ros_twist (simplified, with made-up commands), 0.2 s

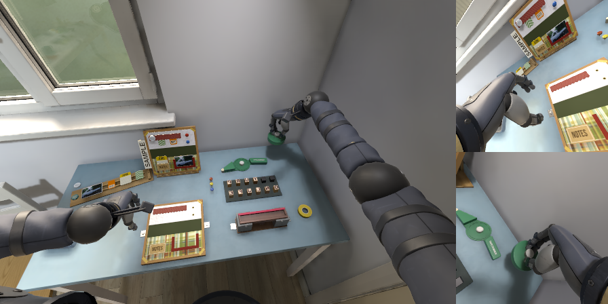R 749 -98 141, 0 0 -100, 73 68 0, 13, tips 15 29 124, 24 57 125, 6 56 125, -11 43 56, -22 42 51. L 342 338 102, 1 1 -100, -90 -44 -1, 61, tips 14 -9 124, 24 -85 126, 7 -85 125, -10 -40 66, -21 -39 60. Camera 129 12 669, 67 10 -73, 15 -99 0

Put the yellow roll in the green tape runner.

right_twist: {linear: {x: 0.000, y: 0.000, z: 0.000}, angular: {x: 0.00, y: 0.00, z: 0.00}}
right_gripper: {position: 0.000}
right_thumb: {thumb_x: 0.000, thumb_y: 0.000, thumb_z: 0.000}
right_index: {index_x: 0.000, index_y: 0.000, index_z: 0.000}
right_middle: {middle_x: 0.000, middle_y: 0.000, middle_z: 0.000}
right_ring: {ring_x: 0.000, ring_y: 0.000, ring_z: 0.000}
right_little: {little_x: 0.000, little_y: 0.000, little_z: 0.000}
left_twist: {linear: {x: 0.058, y: -0.221, z: 0.020}, angular: {x: 0.01, y: 0.01, z: -0.49}}
left_gripper: {position: 0.061}
left_thumb: {thumb_x: 0.000, thumb_y: 0.000, thumb_z: 0.000}
left_index: {index_x: 0.000, index_y: 0.000, index_z: 0.000}
left_middle: {middle_x: 0.000, middle_y: 0.000, middle_z: 0.000}
left_ring: {ring_x: 0.000, ring_y: 0.000, ring_z: 0.000}
left_little: {little_x: 0.000, little_y: 0.000, little_z: 0.000}
